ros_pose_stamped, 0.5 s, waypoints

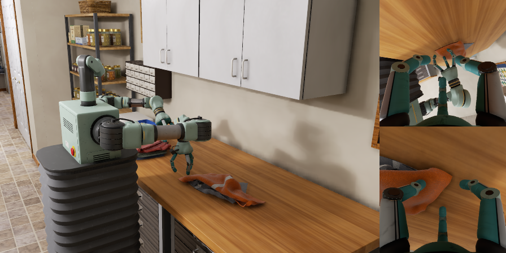R 482 -27 51, -2 -9 -100, 17 98 -9, 76, tips 0 -46 147, 40 23 147, -40 23 147. L 528 197 160, -2 -75 -67, 100 -3 0, 57, tips 0 36 147, 31 -18 147, -32 -18 146. Base. Camera -417 -1452 765, 53 80 -28, 84 -55 1
right_pose: {position: {x: 0.4820, y: -0.0269, z: 0.0515}, orientation: {x: -0.085, y: -0.995, z: 0.046, w: 0.004}}
right_gripper: {position: 0.0764}
right_thumb: {thumb_x: 0.0000, thumb_y: -0.0463, thumb_z: 0.1468}
right_index: {index_x: 0.0397, index_y: 0.0232, index_z: 0.1467}
right_middle: {middle_x: -0.0402, middle_y: 0.0231, middle_z: 0.1466}
left_pose: {position: {x: 0.5275, y: 0.1970, z: 0.1600}, orientation: {x: 0.654, y: 0.637, z: -0.293, w: 0.285}}
left_gripper: {position: 0.0567}
left_thumb: {thumb_x: 0.0000, thumb_y: 0.0364, thumb_z: 0.1466}
left_index: {index_x: 0.0314, index_y: -0.0178, index_z: 0.1467}
left_middle: {middle_x: -0.0315, middle_y: -0.0184, middle_z: 0.1463}
base: {forward: 0.0000, left: 0.0000, turn_left: 0.000}

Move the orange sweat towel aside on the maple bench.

right_pose: {position: {x: 0.4818, y: -0.0281, z: 0.0173}, orientation: {x: -0.085, y: -0.995, z: 0.046, w: 0.003}}
right_gripper: {position: 0.0774}
right_thumb: {thumb_x: 0.0000, thumb_y: -0.0465, thumb_z: 0.1468}
right_index: {index_x: 0.0406, index_y: 0.0237, index_z: 0.1466}
right_middle: {middle_x: -0.0406, middle_y: 0.0233, middle_z: 0.1467}
left_pose: {position: {x: 0.5276, y: 0.1972, z: 0.1599}, orientation: {x: 0.655, y: 0.636, z: -0.292, w: 0.285}}
left_gripper: {position: 0.0573}
left_thumb: {thumb_x: 0.0000, thumb_y: 0.0363, thumb_z: 0.1466}
left_index: {index_x: 0.0321, index_y: -0.0185, index_z: 0.1467}
left_middle: {middle_x: -0.0322, middle_y: -0.0189, middle_z: 0.1463}
base: {forward: 0.0000, left: 0.0001, turn_left: 0.000}
